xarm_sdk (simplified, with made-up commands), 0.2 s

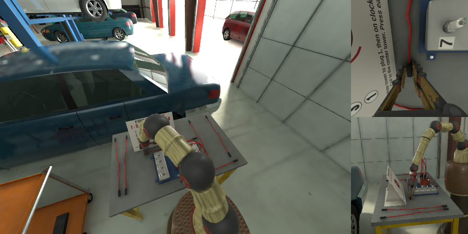R 637 252 16, 15 9 -98, -99 -1 -15, 17. Base. Camera 56 169 1013, 66 -23 -71, -32 -95 0
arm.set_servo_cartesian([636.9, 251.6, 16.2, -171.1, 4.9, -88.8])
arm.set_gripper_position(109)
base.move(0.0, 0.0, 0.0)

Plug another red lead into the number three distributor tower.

arm.set_servo_cartesian([638.3, 251.8, 39.6, -171.0, 4.9, -88.8])
arm.set_gripper_position(0)
